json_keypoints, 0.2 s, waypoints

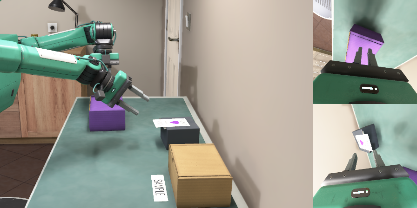R 714 -212 152, 79 20 -58, -59 1 -81, 50. L 536 78 149, 7 -21 -97, 92 38 -1, 18. Base. Camera 860 -1405 518, -7 95 -29, 100 8 2
{"right": {"points": [619.1, -235.9, 221.3, 734.7, -212.6, 180.0, 693.4, -211.7, 123.8]}, "left": {"points": [527.4, 103.2, 266.2, 553.5, 85.2, 149.0, 518.5, 70.7, 149.5]}, "base": [0.0, 0.0, 0.000]}

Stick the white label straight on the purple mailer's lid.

{"right": {"points": [622.6, -240.4, 210.8, 739.2, -212.0, 175.7, 702.6, -220.4, 116.9]}, "left": {"points": [530.1, 115.4, 266.7, 555.9, 91.4, 150.4, 519.0, 82.5, 150.2]}}
